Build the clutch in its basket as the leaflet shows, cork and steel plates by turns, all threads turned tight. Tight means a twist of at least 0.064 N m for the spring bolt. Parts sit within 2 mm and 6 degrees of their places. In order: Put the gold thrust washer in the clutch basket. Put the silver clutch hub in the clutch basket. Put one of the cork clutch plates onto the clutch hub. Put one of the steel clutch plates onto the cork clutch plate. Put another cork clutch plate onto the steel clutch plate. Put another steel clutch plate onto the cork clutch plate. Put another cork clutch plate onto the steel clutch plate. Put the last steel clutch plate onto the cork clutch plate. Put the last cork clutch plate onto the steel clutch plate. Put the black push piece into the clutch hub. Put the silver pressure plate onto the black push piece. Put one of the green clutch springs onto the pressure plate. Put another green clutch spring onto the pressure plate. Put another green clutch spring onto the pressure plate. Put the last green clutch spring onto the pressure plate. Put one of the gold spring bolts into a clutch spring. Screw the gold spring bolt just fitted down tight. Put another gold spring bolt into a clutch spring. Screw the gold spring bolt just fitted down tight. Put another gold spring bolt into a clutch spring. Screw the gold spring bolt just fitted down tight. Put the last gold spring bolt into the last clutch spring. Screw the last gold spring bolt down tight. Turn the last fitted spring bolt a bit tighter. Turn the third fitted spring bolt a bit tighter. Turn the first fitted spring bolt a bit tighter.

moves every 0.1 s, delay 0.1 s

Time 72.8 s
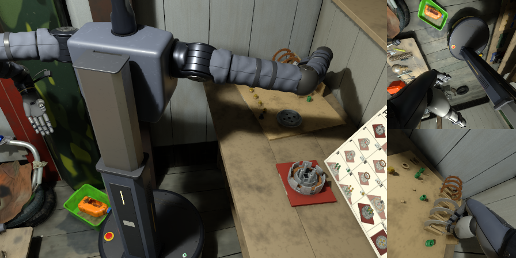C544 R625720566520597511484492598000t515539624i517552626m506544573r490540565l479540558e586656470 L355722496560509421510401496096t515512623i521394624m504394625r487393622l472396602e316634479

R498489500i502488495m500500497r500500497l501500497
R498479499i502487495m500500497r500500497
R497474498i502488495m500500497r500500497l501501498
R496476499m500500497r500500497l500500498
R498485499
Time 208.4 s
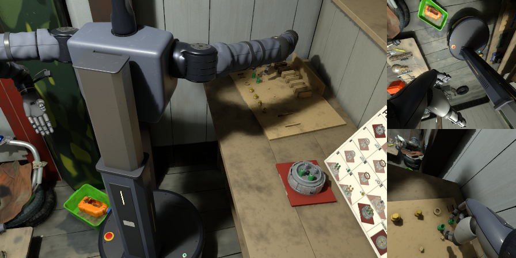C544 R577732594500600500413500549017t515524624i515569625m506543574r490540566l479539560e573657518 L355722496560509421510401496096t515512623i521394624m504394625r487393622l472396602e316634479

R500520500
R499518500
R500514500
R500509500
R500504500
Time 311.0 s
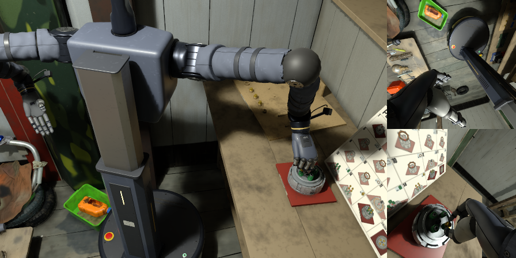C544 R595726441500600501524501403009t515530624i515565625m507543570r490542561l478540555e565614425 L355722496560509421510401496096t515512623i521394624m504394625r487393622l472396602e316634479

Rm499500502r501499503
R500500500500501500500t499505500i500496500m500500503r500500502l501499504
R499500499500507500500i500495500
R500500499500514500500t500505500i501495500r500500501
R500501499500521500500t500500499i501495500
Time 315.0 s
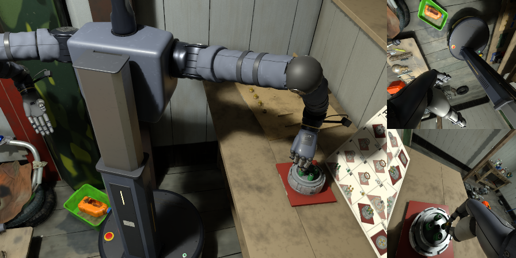C544 R595726441500600500462500407000t515535624i516556625m507545563r489543556l478542551e568620425 L355722496560509421510401496096t515512623i521394624m504394625r487393622l472396602e316634479

R501500499500502500500
R500500499500507500500
R500501500500512500500
R500501500500515500500
R500500500501516500500
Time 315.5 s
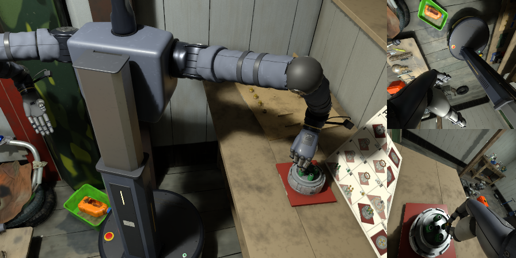C544 R595726441500600500451500413000t514535624i516556625m507545563r489543556l478542551e568621425 L355722496560509421510401496096t515512623i521394624m504394625r487393622l472396602e316634479

R500500500501515500500
R500500500500514500500
R500500500500509500500
hold
hold
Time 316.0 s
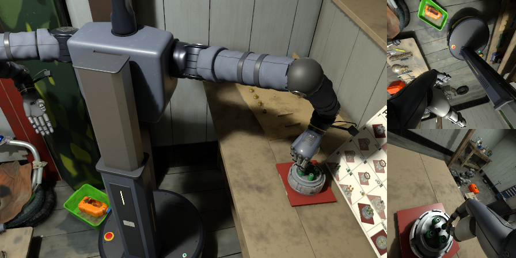C544 R595726441501600500433501426000t513535624i516556625m507545563r489543556l478542551e569622425 L355722496560509421510401496096t515512623i521394624m504394625r487393622l472396602e316634479

R500500500500507500500
R500500500500513500500
R500500500500515500500
R500500500500516500500t513529487i505477489
R500500500500516500500e498504496
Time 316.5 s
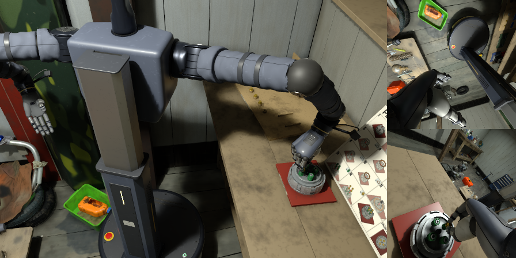C544 R595726440501600500420500440000t511535624i516555625m507545563r489543556l478542551e569623426 L355722496560509421510401496096t515512623i521394624m504394625r487393622l472396602e316634479

R499501501501514500500
R499501502501508500500t496521490i505476488
Rt493513494
Rt489490505i499506502m499499511r501497510l501497509
Rt490493505
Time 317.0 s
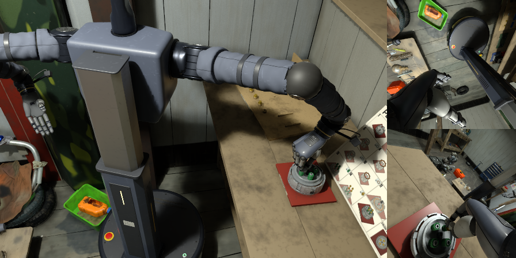C544 R594726440500600500411500454000t524547621i517553624m507544566r490542558l479541553e569624424 L355722496560509421510401496096t515512623i521394624m504394625r487393622l472396602e316634479

R501499502t491485503i499508501m500500506r500499505l500499504
R501495502t490479502i499509500m500500502r500500502l500500502
R500490503501500500500t489476502m500500502l500500501
R499488502t492483500
R500489500t499497500
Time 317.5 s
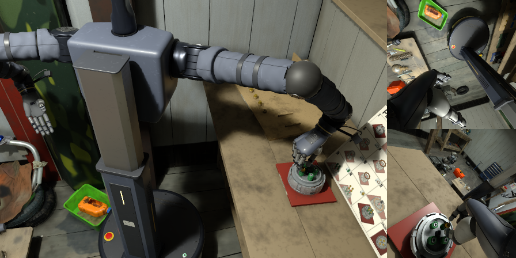C544 R595723441500600500411500454013t513526624i515564625m506543574r490540565l479539560e568623424 L355722496560509421510401496096t515512623i521394624m504394625r487393622l472396602e316634479

R500493499t502504500
Rt503506500
hold
hold
R499491508500501500500
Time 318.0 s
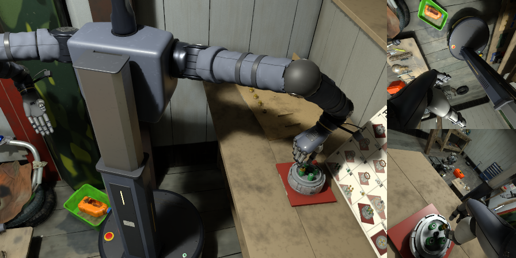C544 R595721441500600500411500454011t515528624i515565625m506544575r490540566l479539560e567621423 L355722496560509421510401496096t515512623i521394624m504394625r487393622l472396602e316634479

R497484517500503500500
R494490530500506500500e503504502
R491500544500508500500
R491504551500509500500
R491505552500510500500
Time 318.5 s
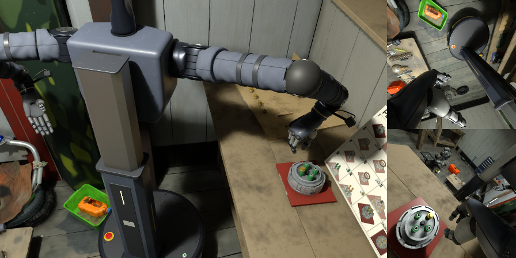C544 R591717457501600500407501463011t515528624i515565625m506544575r490540566l479539560e568622424 L355722496560509421510401496096t515512623i521394624m504394625r487393622l472396602e316634479

R491505552500510500500
R490504552500510500500
R490504552501510500500e514517519
R490505552501509500500e513519519
R491505552501510500500
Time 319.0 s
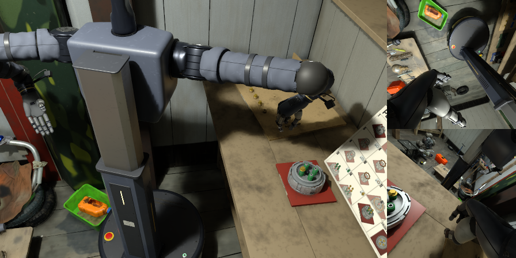C544 R585720489501600500401501483011t515528624i515565625m506544575r490540566l479539560e578632438 L355722496560509421510401496096t515512623i521394624m504394625r487393622l472396602e316634479

R491505552500510500500
R490504551500509500500
R489504551501510500500
R490504552501510500500
R490504552501509500500
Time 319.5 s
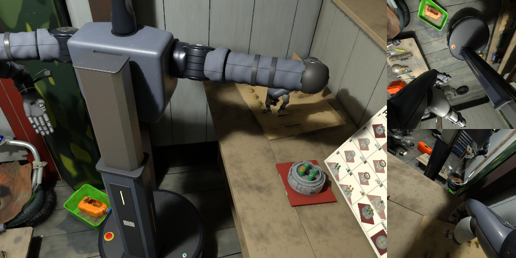C544 R580722515500600499400500501011t515528624i515565625m506544575r490540566l479539560e584639450 L355722496560509421510401496096t515512623i521394624m504394625r487393622l472396602e316634479

R491505552501510500500
R491505551501510500500
R491504550500509500500
R491505546500508499500
R493510532501506499500
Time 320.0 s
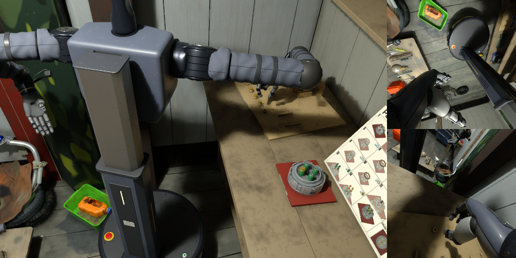C544 R575725546500600499402500520011t515528624i515565625m506544575r490540566l479539560e587651473 L355722496560509421510401496096t515512623i521394624m504394625r487393622l472396602e316634479

R497513517501503500500e499505515
R499510506
hold
hold
hold
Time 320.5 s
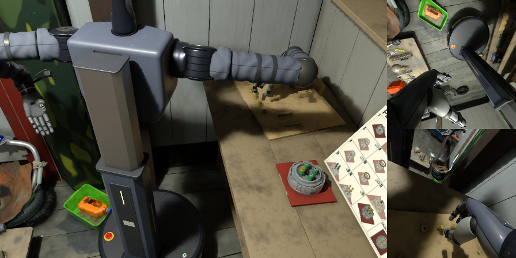C544 R574729550500600500403500523011t515528624i515565625m506544575r490540566l479539560e586653477 L355722496560509421510401496096t515512623i521394624m504394625r487393622l472396602e316634479

R500507500500501500500
R500516501
R500520501500501500500
R501519500
R500516500
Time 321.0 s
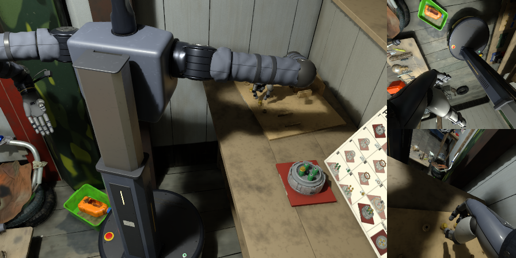C544 R574737551500600499403500524011t515528624i515565625m506544575r490540566l479539560e586656479 L355722496560509421510401496096t515512623i521394624m504394625r487393622l472396602e316634479

R500512500
R500506499
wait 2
R500500500
Rt500502500i500497500
Rt500503500i500496500
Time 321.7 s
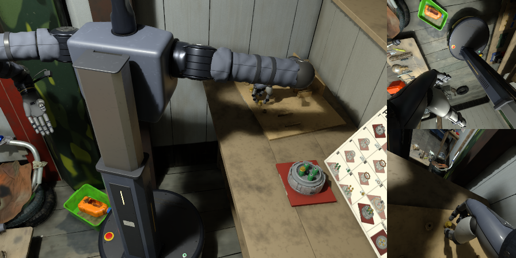C544 R574740551500600500403500524011t515528624i515565625m506544575r490540566l479539560e586657480 L355722496560509421510401496096t515512623i521394624m504394625r487393622l472396602e316634479

Rt500503500i500496500
Rt500503500i500496500
Rt500503500i501496500
Rt500503500i501495500
Rt500503500i499500500
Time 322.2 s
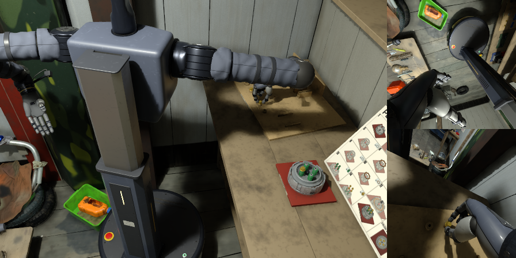C544 R574740551500600500403500524003t515533624i516559626m506544575r490540566l479539560e586657480 L355722496560509421510401496096t515512623i521394624m504394625r487393622l472396602e316634479

R500500500t500501501i500501500
Rt500503499i501495498m500500499
Rt501507498i502490497m500500497r500500498l500500498
R500499500r500500497l501500497
R500492500t500508497i501491497m500500497
